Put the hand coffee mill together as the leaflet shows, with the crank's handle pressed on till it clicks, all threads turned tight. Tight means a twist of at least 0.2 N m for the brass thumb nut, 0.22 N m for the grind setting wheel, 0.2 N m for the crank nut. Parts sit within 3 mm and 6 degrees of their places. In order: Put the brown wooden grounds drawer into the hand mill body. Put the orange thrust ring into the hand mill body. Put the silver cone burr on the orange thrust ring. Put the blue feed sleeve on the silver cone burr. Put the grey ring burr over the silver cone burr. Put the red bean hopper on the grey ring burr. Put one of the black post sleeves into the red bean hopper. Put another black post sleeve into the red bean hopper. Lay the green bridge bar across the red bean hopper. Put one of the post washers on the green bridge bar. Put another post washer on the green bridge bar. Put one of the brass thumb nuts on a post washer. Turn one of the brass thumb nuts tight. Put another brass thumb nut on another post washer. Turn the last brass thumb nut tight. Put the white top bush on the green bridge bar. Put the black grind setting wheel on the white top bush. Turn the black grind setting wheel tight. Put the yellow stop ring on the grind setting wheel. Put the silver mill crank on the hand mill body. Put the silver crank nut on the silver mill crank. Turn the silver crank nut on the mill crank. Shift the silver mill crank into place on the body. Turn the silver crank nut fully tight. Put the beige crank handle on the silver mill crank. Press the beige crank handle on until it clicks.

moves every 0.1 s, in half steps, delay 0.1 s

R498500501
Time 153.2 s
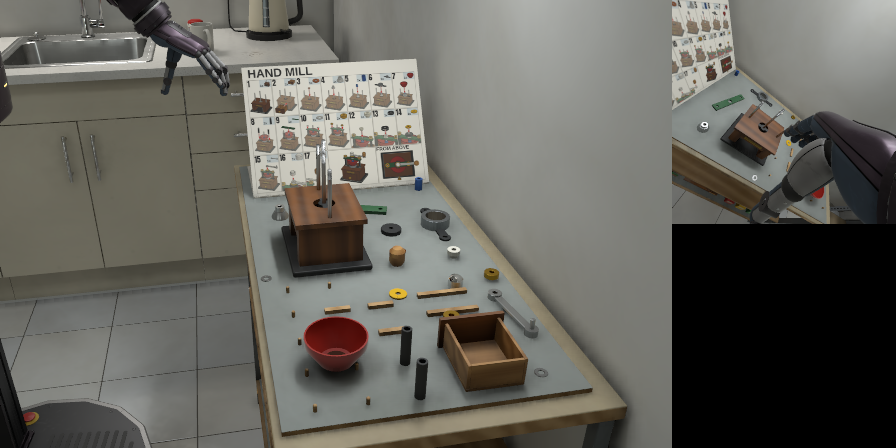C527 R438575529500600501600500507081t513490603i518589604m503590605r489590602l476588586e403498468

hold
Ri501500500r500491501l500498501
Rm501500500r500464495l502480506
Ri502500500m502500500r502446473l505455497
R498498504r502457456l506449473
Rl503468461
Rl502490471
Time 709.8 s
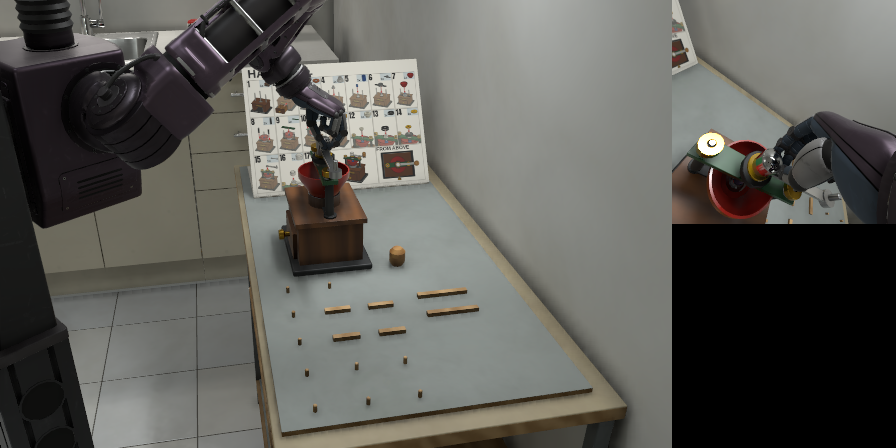C527 R494601532501600501600499502000t506536602i521550606m505545603r491536547l482535543e491519480

hold
hold
Rt507508497m500495498
Ri499492497
R491498508498502501500t506504499i500495498m500498499r500500501l500499501
R491496511497504502500t505492502i501504500m500507501r500499503l500500502e486492512
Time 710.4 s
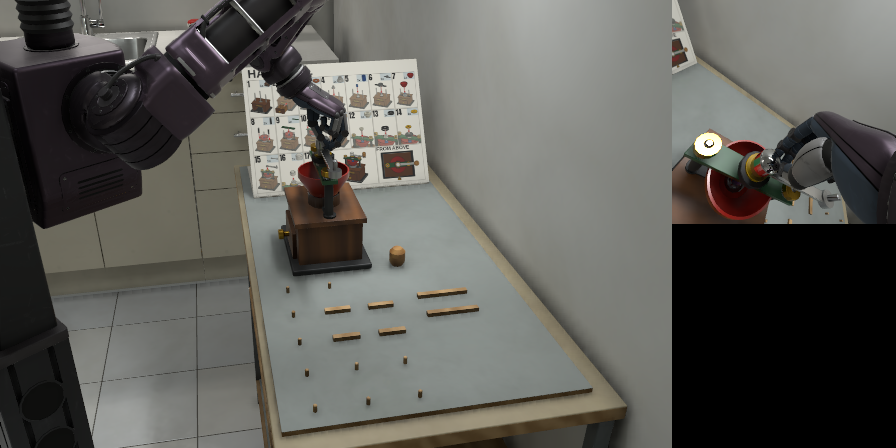C527 R494601532501600501600499502000t508538601i519548605m505546604r491536547l482535543e491519480

R492496513497474502500t505481503i501511500m500514502r500498507l501498506e494488492
R492496513498432501500t506479503i501513500m501515501r500499505l501499503
R490500510500398503500t508478503i500510500m501509500l500499502e557526417
R491500504498392501500t509485501r500500502l500500501e582566394
R499500498500420500500t503495500m500501500e570572412
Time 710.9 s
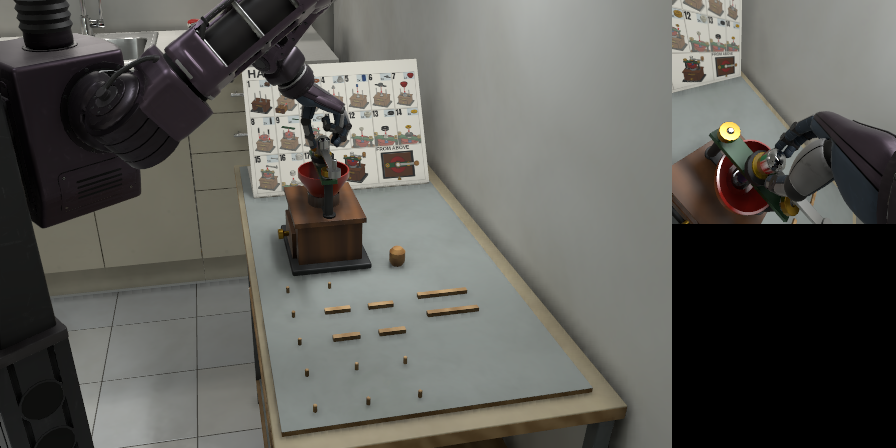C527 R492601534500600500590500545032t513516604i520561605m506561605r491534553l482534547e494519474

R503500498502460499500t499502500l500500501
Rr500500501l500500501
hold
Rt499502500
Rt499505500i500495500m500495500r500500501l501499501
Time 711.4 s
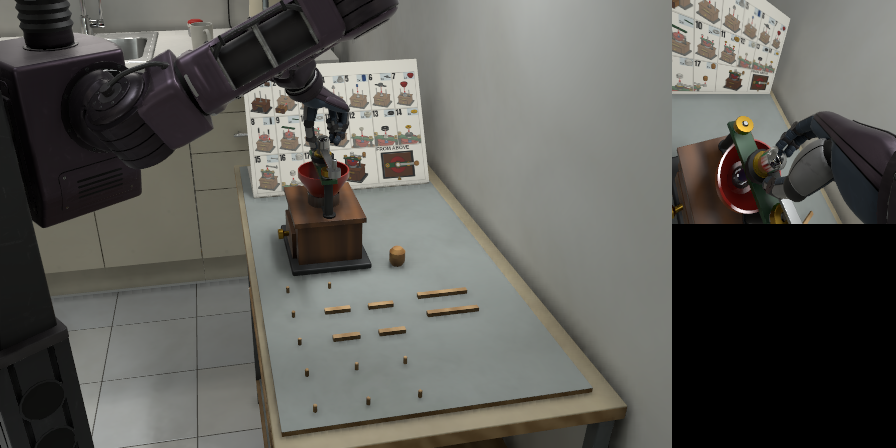C527 R493601534500600500575499567033t513516604i520562605m505562605r491534555l481533549e503528463

hold
Rt500504500i500495500m500495500
Rt500504500i499500500m500495500
R496498501t500504500i500501500m500495500
Rt500504500m500495500
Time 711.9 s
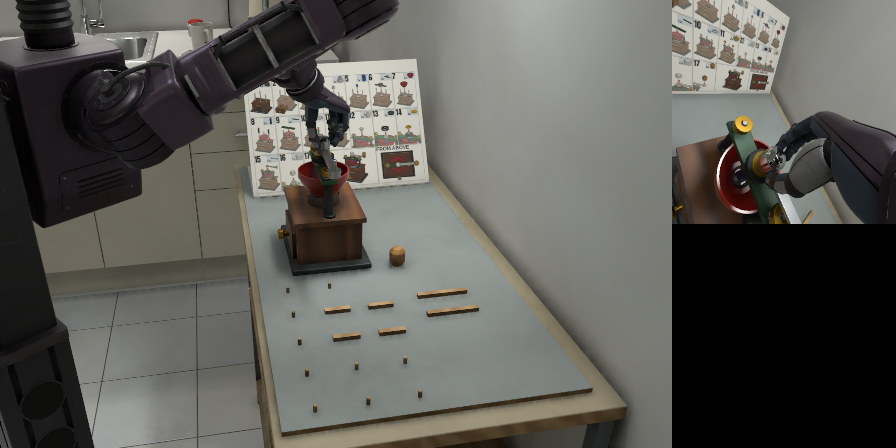C527 R493601533500600500575500566022t512522604i520559606m505555605r491534556l482532550e503528463

Rt500504500m500495500
Rt500502500i500499500m500495500
Rt501505499i499496499m500498499r500500499
Rt501511496i499493498m499496497r500500497l500500498
R496500501500504500500t501513496m499495497l501500498
R496500501500520500500t501515495i499493498m500494497l501500498
R497498502500534500500t502516494i499491498r500500498l501500498
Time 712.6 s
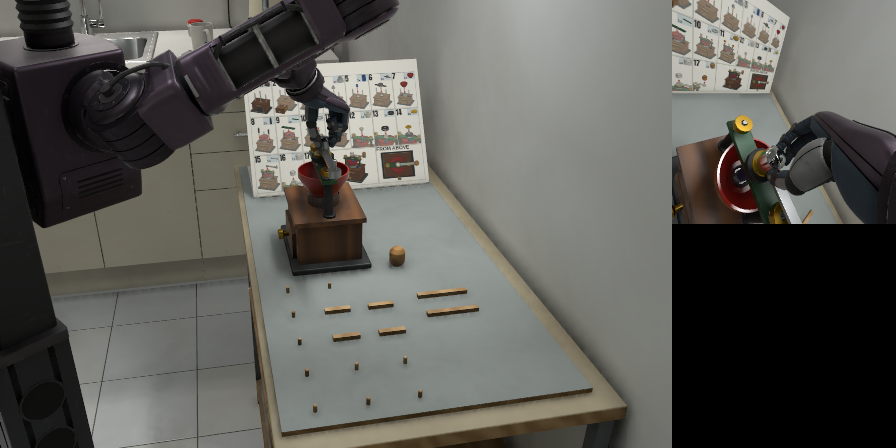C527 R493601533500600501576500565015t512526604i520559605m505548604r491534553l482533548e503528464

R498498504499542498500t503518493i499489497m500496498r500500498
R500498503499544498500t504520492i499488497m500494497r500500498l500500498e475476542
R498498501500546500500t505523491i499488497m499493497r500500498l500500498e468468544
R500498503500546500500i498488497r500500498e460462545
R500498503500544500500t507524490i498486496m500495498r500500498l500501498e462468543
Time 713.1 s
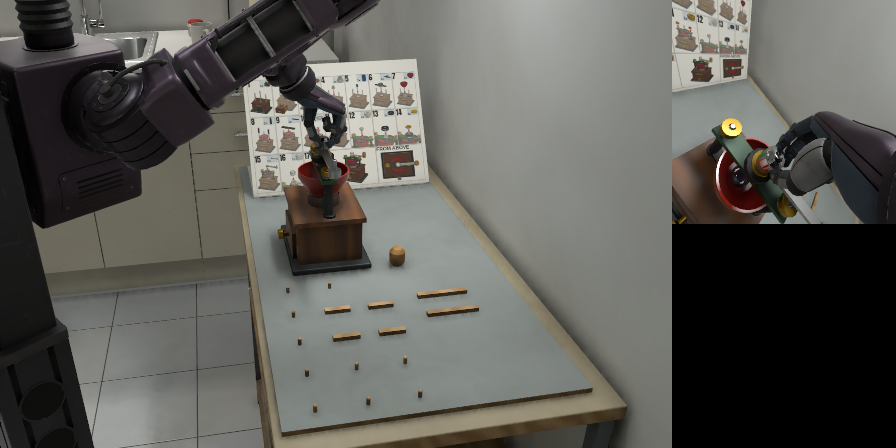C527 R493601533500600500592500538010t509528603i521557605m505545603r492534551l482533546e499524471

R500498503499544498500t509523490i497485496m500497500r500501498e458468544
R501496504500544500500t509523490i498485496e458472541
R502496506500540500500i498485495r500501499l500501499e462476536
R502496506502526499500t510522490i498487495m500496497r500501499
hold
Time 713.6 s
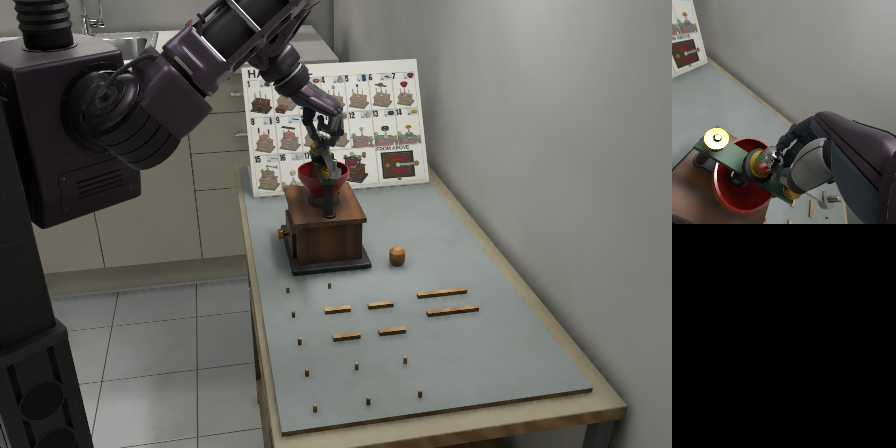C527 R493601533499600500600501504004t508531603i520554605m504541602r492534548l482534544e489518481

Rt512522490r500501499l500501499
Ri498488496
R500500503r500501499
R500500503500500500500t512522490
Rt512523490i498486496m499496499
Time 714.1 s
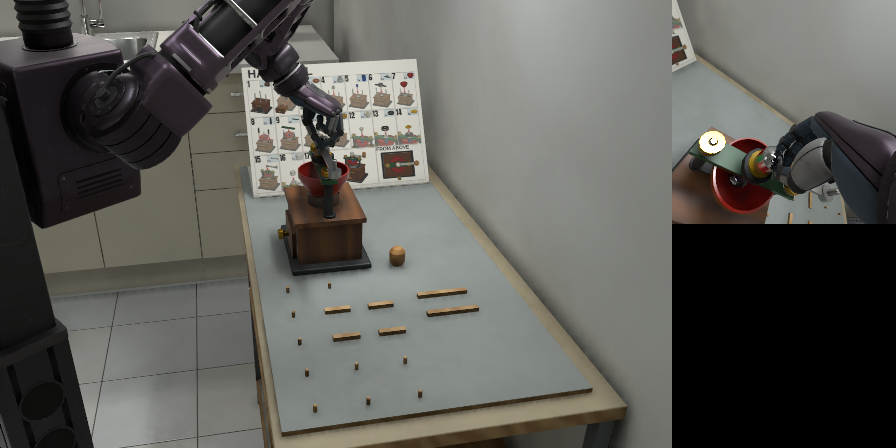C527 R492601532500600500600500499003t509532603i519554605m505540601r492536547l482535542e488517482

hold
Rm500495498
Rt508518492i500489496m500496498
R502498510500496500500t503507498i500496499m500499499
R504496512500488500500t500499500i500501500m500501500
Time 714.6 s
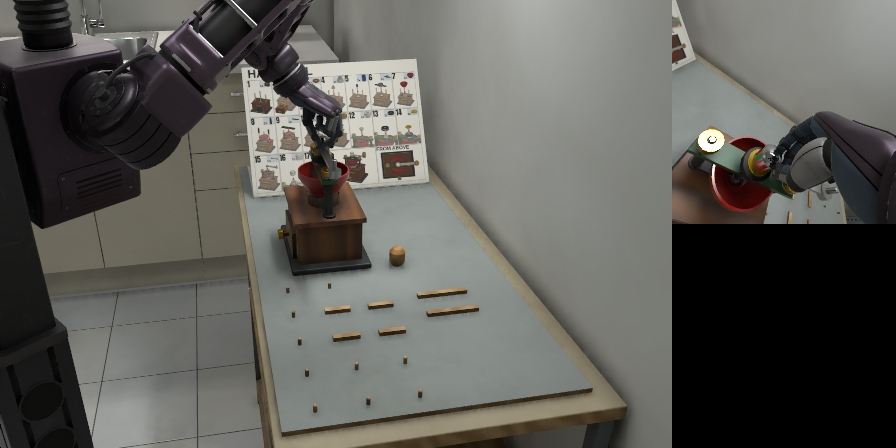C527 R492601532500600500600500499001t510532603i519553605m504540602r492536547l482535542e488517482

R504496512500454500500t500497500i499503500m500504500
R500498510500416500500t501497500i500505500m500506501
R499500506500388500500t505489500i500512500m499518503r500500501l500500502e573544398
R497500502501378502500t506488500i501513500m500522503r500498505l500499503e594588376
R500500503501376502500t505490500i501509500m501522502r500499504l501498505e585600373
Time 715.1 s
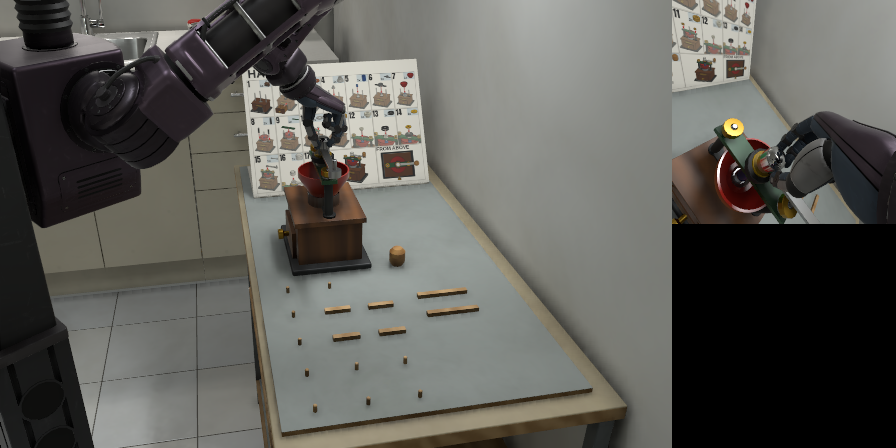C527 R493601533499600499579501561028t511520604i519565605m504556604r492535548l481535544e500524466

R498500501501376502500t502497501i501498500m502509501r500497504l500499503e554584389
R496500501500386500500t500500501i501494500m501499501r500498503l501498503
R496498501501400502500r500499503l501499502
R497498502503410500500i500497500l501499502e511530470
R498498504503412500500e520560479
